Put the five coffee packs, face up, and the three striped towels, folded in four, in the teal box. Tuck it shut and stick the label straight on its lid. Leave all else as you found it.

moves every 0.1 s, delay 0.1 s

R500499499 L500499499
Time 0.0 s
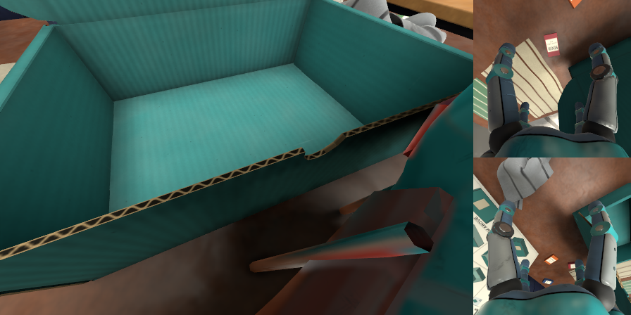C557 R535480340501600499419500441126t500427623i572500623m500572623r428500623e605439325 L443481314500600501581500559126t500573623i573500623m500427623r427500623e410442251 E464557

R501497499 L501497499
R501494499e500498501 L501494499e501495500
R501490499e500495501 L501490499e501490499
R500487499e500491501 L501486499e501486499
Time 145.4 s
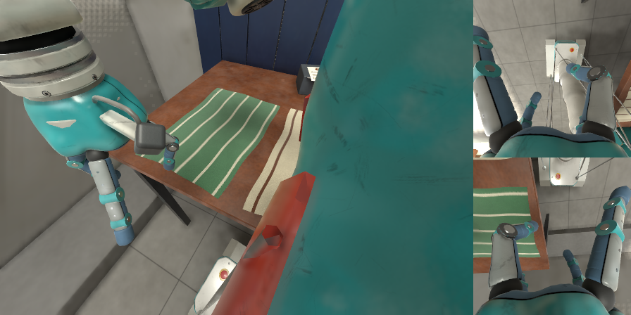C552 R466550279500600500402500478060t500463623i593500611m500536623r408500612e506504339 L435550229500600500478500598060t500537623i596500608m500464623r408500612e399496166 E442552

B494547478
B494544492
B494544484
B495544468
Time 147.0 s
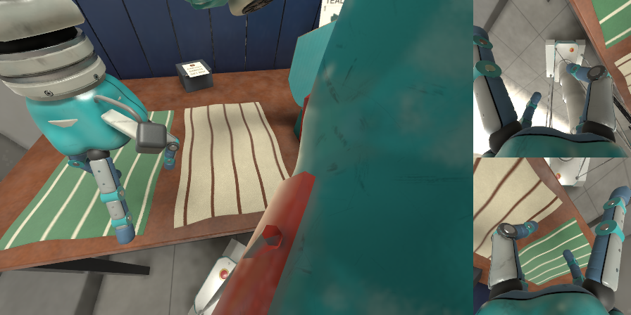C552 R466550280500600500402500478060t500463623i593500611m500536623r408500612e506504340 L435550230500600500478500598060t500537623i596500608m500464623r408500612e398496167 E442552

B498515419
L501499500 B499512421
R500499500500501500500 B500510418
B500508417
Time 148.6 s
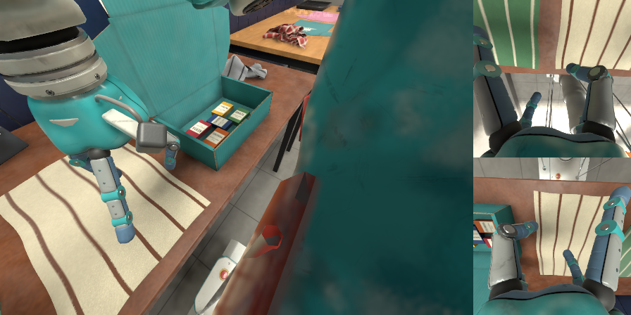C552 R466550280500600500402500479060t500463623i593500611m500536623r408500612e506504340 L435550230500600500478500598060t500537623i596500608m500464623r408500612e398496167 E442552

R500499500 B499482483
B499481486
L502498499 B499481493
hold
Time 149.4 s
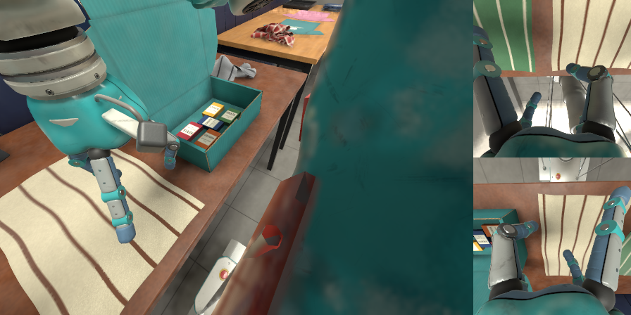C552 R466550280500600500402500478060t500463623i593500611m500536623r408500612e507503340 L435550230500600500479500598060t500537623i596500608m500464623r408500612e398496168 E442552

E558500
E592500
E619500
E634500
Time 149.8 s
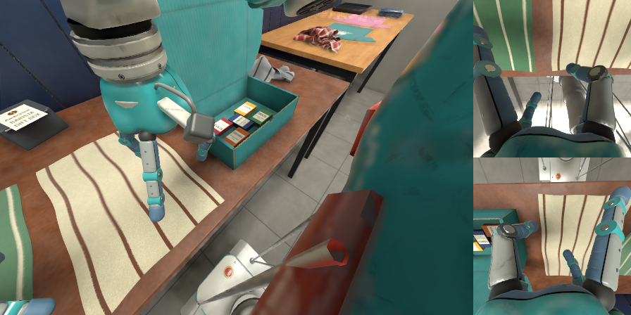C552 R485550288500600500401500512060t500463623i593500611m500536623r408500612e543503331 L439550252500600500512500599060t500537623i596500608m500464623r408500612e384496205 E462552

E636500
E624500
L500499499 E600500
E565500
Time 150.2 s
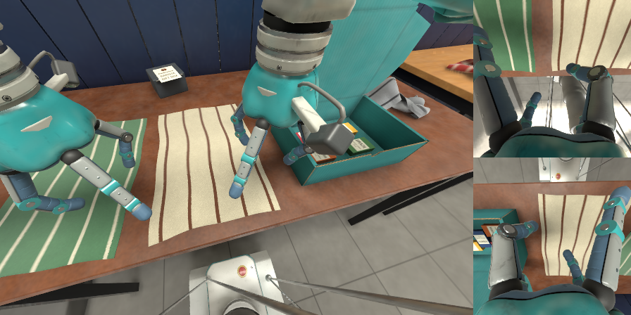C552 R518550287500600500422500562060t500463623i593500611m500536623r408500612e590503294 L460550281500600500563500578060t500537623i596500608m500464623r408500612e388496270 E493552

hold
hold
hold
hold
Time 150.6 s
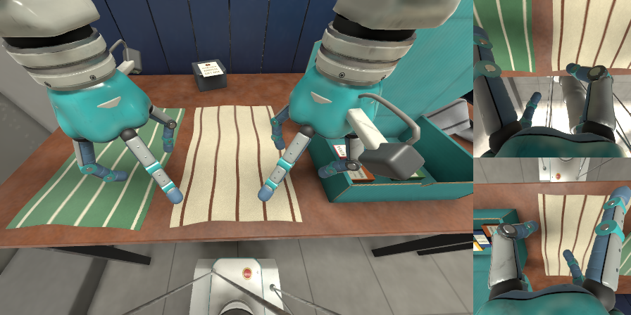C552 R525550285500600500430500571060t500463623i593500611m500536623r408500612e597503283 L466550285500600500571500570060t500537623i596500608m500464623r408500612e394496282 E500552

hold
hold
R500504497500499500500 L504503496500499500500
R501509494 L508509493
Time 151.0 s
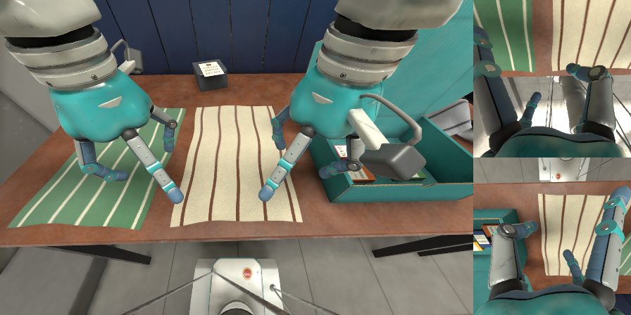C552 R525551284500600500429500571060t500463623i593500611m500536623r408500612e597504282 L467550285500600500571500571060t500537623i596500608m500464623r408500612e394497282 E500552

R502515492500499500500 L512516490500498500500
R502521490500498500500 L514521489
R502528491500498500500 L513527490500498500500
R502534493 L511533492
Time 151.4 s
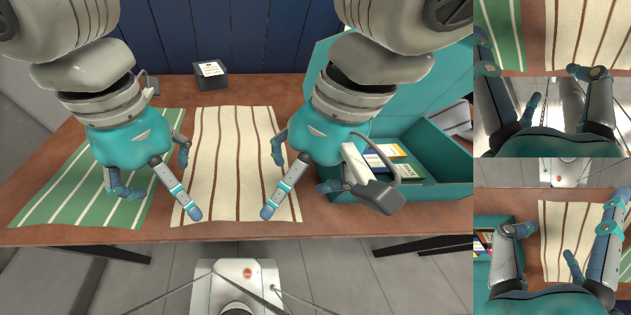C552 R526560281500600500428500569060t500463623i593500611m500536623r408500612e598509279 L472560280500600500569500572060t500537623i596500608m500464623r408500612e400504281 E500552

R501537496 L506537495
R500537499 L502536498501500500500
R499533500 L499532499
R500528499 L499527499
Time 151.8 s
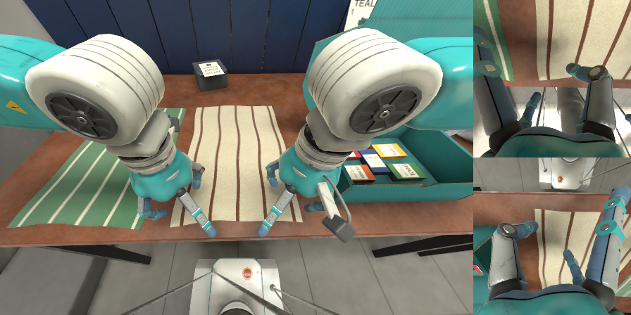C552 R526577280500600500427500569060t500463623i593500611m500536623r408500612e598515274 L474576279500600500569500573060t500537623i596500608m500464623r408500612e402512277 E500552

R500521499 L500520499
R500514500 L500513499
R500507499 L500506500
L500501500
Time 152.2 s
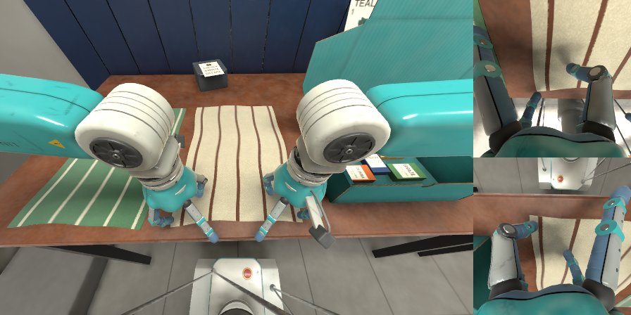C552 R526584280500600500427501569060t500463623i593500611m500536623r408500612e597518272 L474583279500600500569500573060t500537623i596500608m500464623r408500612e403515275 E500552

hold
hold
hold
hold
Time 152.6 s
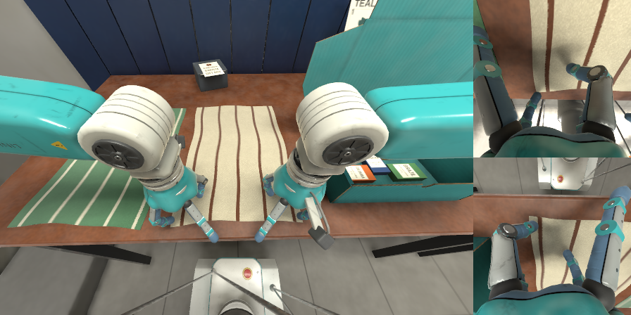C552 R526584280500600500427500569060t500463623i593500611m500536623r408500612e597518272 L474583279500600500569500573060t500537623i596500608m500464623r408500612e403515275 E500552

R500498500
R501498500
R501498500
hold
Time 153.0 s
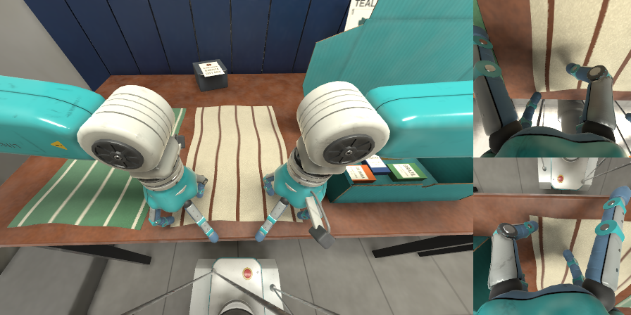C552 R526584280500600500427500569060t500463623i593500611m500536623r408500612e598518272 L474583279500600500569500573060t500537623i596500608m500464623r408500612e403515275 E500552

hold
hold
R500500499 L500500500
R500502499 L500501499
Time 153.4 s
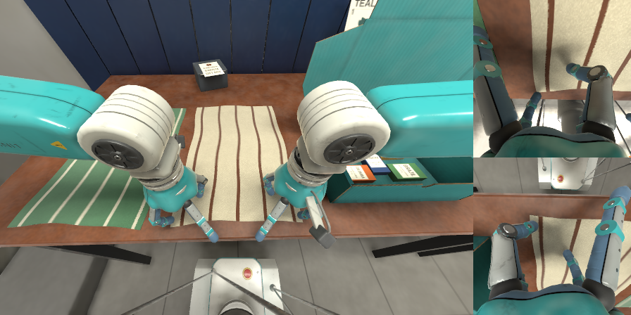C552 R526584280500600500427500569060t500463623i593500611m500536623r408500612e598518272 L474583280500600500569500573060t500537623i596500608m500464623r408500612e403515275 E500552

R500502499 L500502499
R500501500 L501502499
R500501500 L501501499
R500502499 L500501499
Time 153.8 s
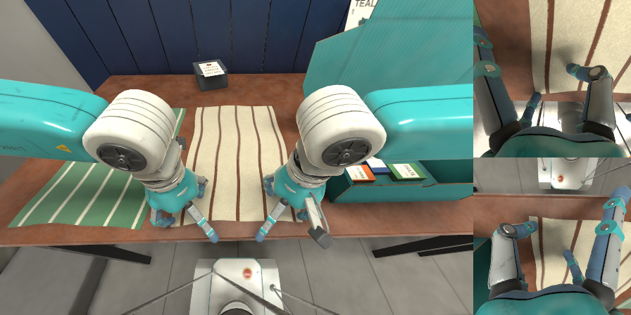C552 R526585280500600500427500569060t500463623i593500611m500536623r408500612e597518272 L474585279500600500569500573060t500537623i596500608m500464623r408500612e403515275 E500552

R500502499 L500501499
R500501500 L500501499
R500501500 L500501499
R500501499 L500502500
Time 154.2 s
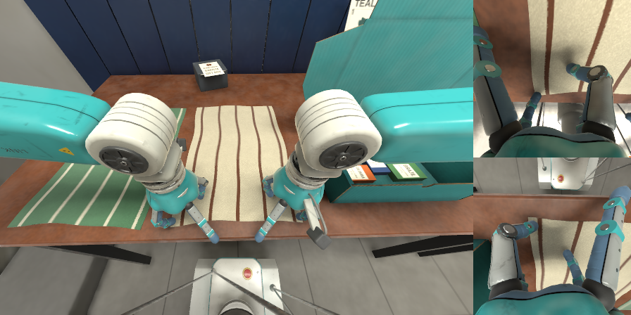C552 R526586280500600500427500569060t500463623i593500611m500536623r408500612e597519271 L474586279500600500569500573060t500537623i596500608m500464623r408500612e403516275 E500552

R500501499 L500502500
R500502500 L500501499
R500502500 L500501499
R500501499
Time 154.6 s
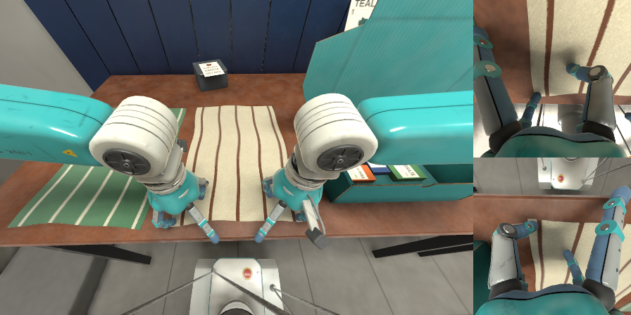C552 R526587280500600500427500569060t500463623i593500611m500536623r408500612e597519271 L474586280500600500569500573060t500537623i596500608m500463623r408500612e404516275 E500552

hold
Rm500501501
Rt500500501
Lt500500501
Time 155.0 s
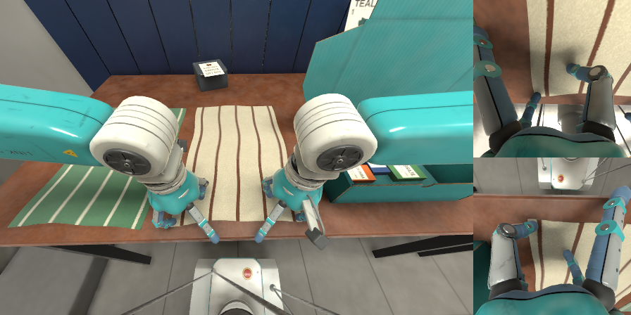C552 R526587280500600500427500569060t500463623i593500611m500536623r408500612e597519271 L474586280500600500569500573060t500537623i596500608m500463623r408500612e404516275 E500552

R500501500t500505500i503500497m500496500 L500501500t500496500m500505500
R499501500m500495500 L501502500
R498501501t500505500 L501501501t500495500
R498501502t500505500m500495500 L501501501t500496500m500505500
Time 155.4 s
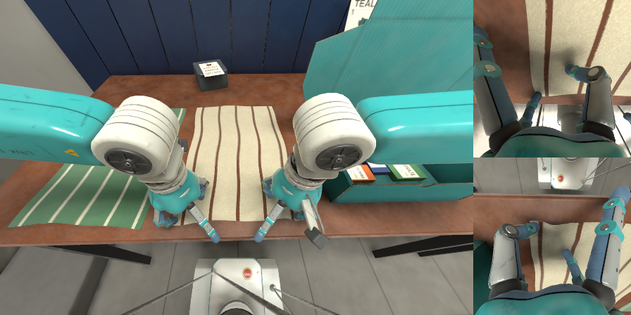C552 R526587280500600500427500569053t500467623i593500612m500533623r408500612e596519271 L474586280500600500569500573054t500534623i596500608m500466623r408500612e404516275 E500552

Rt500505500m500495500 L501501501t500496500
R499501501t500505500 L501501501t500496500m500504500
R498501502t500505500m500495500 L501501501t500496500m500504500
R498501502t500504500 L501501501t500496500m500504500
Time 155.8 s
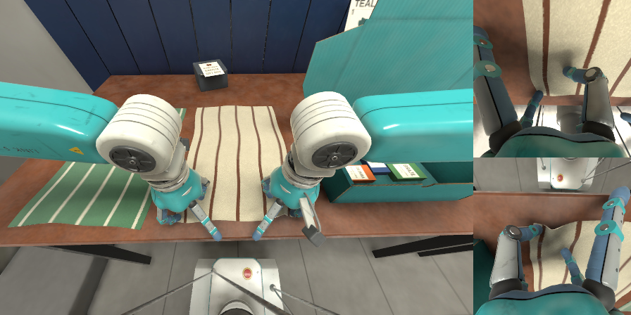C552 R525587281500600500427500569043t500473623i593500612m500529623r408500612e596519272 L475586281500600501569499573046t500529623i596500608m500470623r408500612e405516275 E500552

R498501501t500504500m500496500 L501501501t500496500m500504500
R499501501t500504500m500496500 L501501501t500496500m500504500
R499501502t500504500m500496500 L501501501t500496501m500504501
R498501502t500504500m500496500 L501501501t500496501
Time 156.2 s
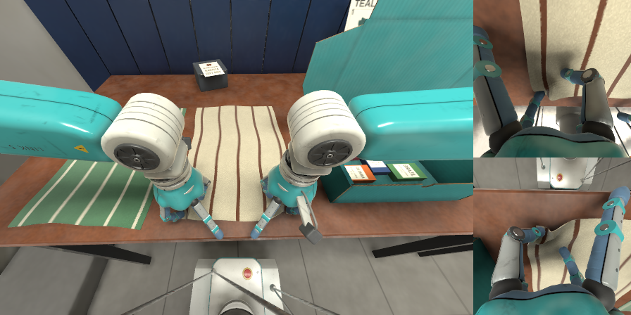C552 R524587282500600500427500569034t500478623i593500612m500525623r408500612e595519272 L476586282500600501569499573037t500525623i596500608m500474623r408500612e405516276 E500552

R498501502t500504501m500496501 L501501501t500496500m500504500
Rt500503501m500496501 L501502501t500495500m500505500
R499501501t500504501m500496501 L501502501t500495500m500505500
R499502502t500505500m500495500 L501501501t500495500m500504500
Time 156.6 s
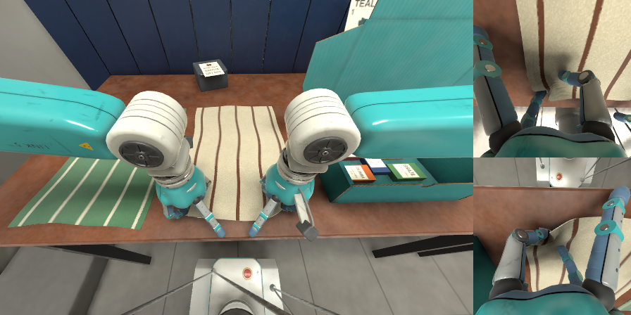C552 R523587283500600500427500569024t500482623i593500612m500520623r408500612e594519273 L477586282500600501569499573027t500520623i596500608m500479623r408500612e406516276 E500552

R499502502t500505500m500495500 L500501501t500495500m500504500
R499501501t500505500m500495500 L500501501t500495500m500505500
R499501501t500504500m500495500 L500501502t500495500
R499502501t500504500m500495500 L500501502t500495500m500505500
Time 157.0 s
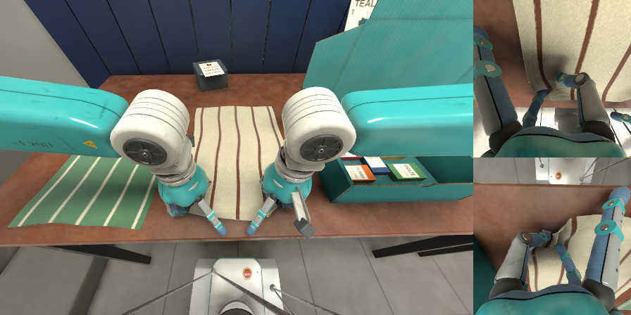C552 R522587283500600500427500569013t500489623i593500612m500515623r408500612e593519273 L478586283500600501569499573018t500515623i596500608m500484623r408500612e407516276 E500552

R499502501t500504500m500495500 L500502501t500495500m500505500
R499501501t500504500m500495500 L500502501t500495500m500505500
R500502501500500500500t500504500m500495500 L500501501t500500499m500505500
Rt500504500m500495500 Lt500501500m500505500
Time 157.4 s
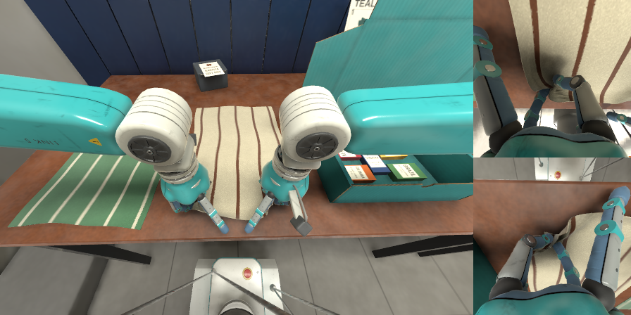C552 R521587284499600500427500569003t500494623i593500612m500510623r408500612e592519273 L478586284500600500569499573008t500510623i596500608m500489623r407500612e408516277 E500552

Rt500504500m500495500 Lm500505500
R501502499t500503498m500494497 L499501500m500505500
Rt500510494i501500499m500484491r498500499 Lm500505500
R501502499t500516489i498500501m500476484r501500501 L499502500m500506501
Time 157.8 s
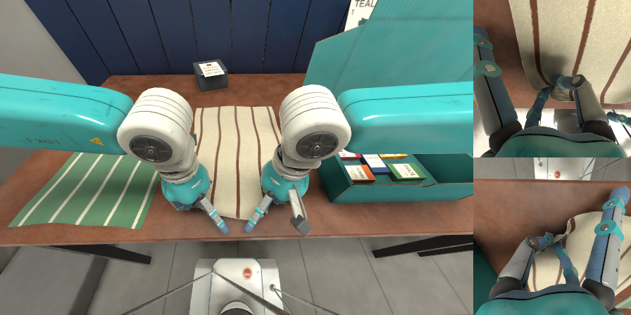C552 R521587284499600500427499569001t500494623i593500612m500509624r407500612e592519273 L478586284500600500569500573005t500512623i596500608m500494623r407500612e408516277 E500552

Rt500517489i496500503m500475483r504500503 Lt500496499m500504498
Ri496500503r506500504 Lt500489495i497500503m500513492r498500498
Ri498500502r506500504 Lt500482491i495500504m500520485r501500501
Ri499500501r506500504 Lt500482490i495500504m500522484r504500503
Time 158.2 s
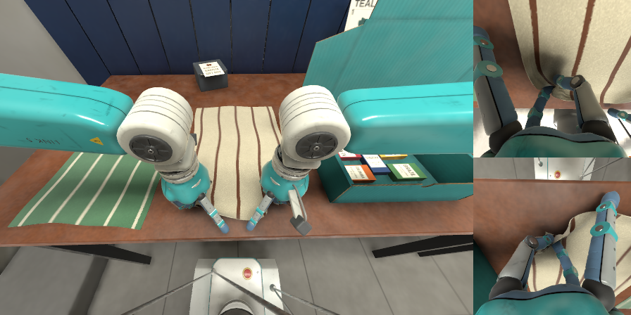C552 R521587284500600500427500569001t500495623i586500617m500509623r413500616e592519273 L478586284500600500569499573001t500510623i594500610m500496623r408500613e408516277 E500552

Rr506500504 Li495500504m500522484r504500503
Rr506500503 Li495500504r504500503
R502501499t500515490m500478485r503500502 Lt500485491m500520486
R502501498t500500497i504500497m500494494r496500497 L497502498t500499496i500500499m500503494r498500499
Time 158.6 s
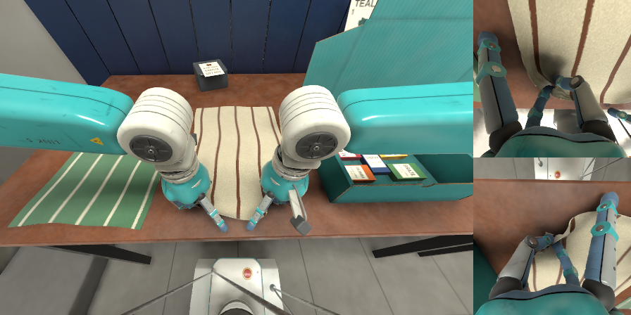C552 R522587284499600500427500569001t500495623i586500617m500509623r419500619e592519273 L479586284500600501569499573001t500510623i589500615m500496623r412500616e408516277 E500552

R503501498t500484500m500517500r489500493 Lt500517500i506500495m500479500r495500496
R503501497t500474500i509500493m500528500r489500492 L497501498t500524500i508500493m500471501
R502500497t500468501m500529501r490500492 L497500498t500527501i506500496m500466502
R502500498t500473500m500522500r493500494 L497500498t500523501i503500497m500475501
